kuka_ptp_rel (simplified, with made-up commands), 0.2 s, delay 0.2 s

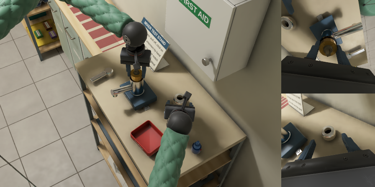R joints 75 27 -81 89 -90 38 -16, 902 120 60, 28 77 -57, 94 -34 0, 79. L joints 102 51 -99 108 97 -88 125, 753 248 144, 0 -1 -100, -93 37 0, 48. Torso joints 607. Base. Camera 605 -571 1090, 12 60 -79, 98 -21 -1

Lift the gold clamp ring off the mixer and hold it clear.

L: PTP_REL {A1 0.18, A2 0.10, A3 0.01, A4 0.00, A5 0.12, A6 -0.12, A7 12.50}
L: GRIP(38.2)
